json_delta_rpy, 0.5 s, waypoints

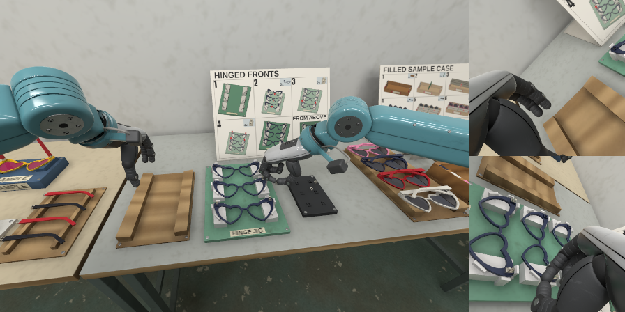R 537 -191 56, 0 0 -100, 61 79 0, 0, tips 18 37 106, 19 52 108, 6 44 64. L 593 130 113, -1 0 -100, -99 17 1, 71, tips 15 -4 124, 21 -90 126, 4 -90 126. Base. Camera 228 -18 394, 79 -16 -60, -20 -98 0

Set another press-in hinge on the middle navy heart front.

{"right": {"position": {"x": 41.8, "y": 111.6, "z": -2.0}, "rotation": {"roll": 0.1, "pitch": 0.0, "yaw": 17.8}, "thumb": {"thumb_x": 0.3, "thumb_y": 5.5, "thumb_z": -2.5}, "index": {"index_x": 1.4, "index_y": -5.3, "index_z": -3.4}, "middle": {"middle_x": 0.0, "middle_y": 0.7, "middle_z": -1.2}}, "left": {"position": {"x": -0.1, "y": 0.1, "z": 0.2}, "rotation": {"roll": -0.1, "pitch": 0.0, "yaw": 0.0}, "grip": 0.74, "thumb": {"thumb_x": 0.1, "thumb_y": 0.1, "thumb_z": 0.0}, "index": {"index_x": 0.0, "index_y": -0.2, "index_z": 0.0}, "middle": {"middle_x": 0.1, "middle_y": -0.2, "middle_z": 0.0}}, "base": {"forward": 0.0, "left": 0.1, "turn_left": 0.0}}
